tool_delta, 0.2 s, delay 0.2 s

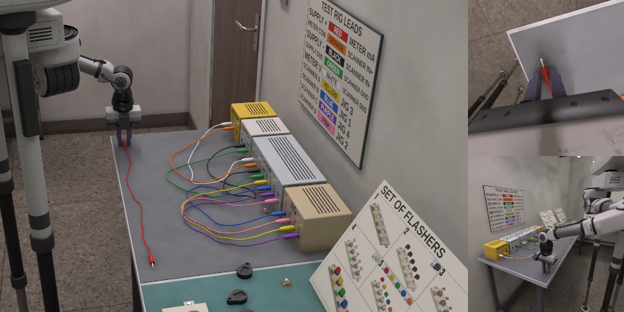R -315 934 1801, 0 100 0, 97 0 25, 18. Base. Camera 946, 2 47 88, 100 -5 0

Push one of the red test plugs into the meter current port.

R500500496500500500482 B500500500
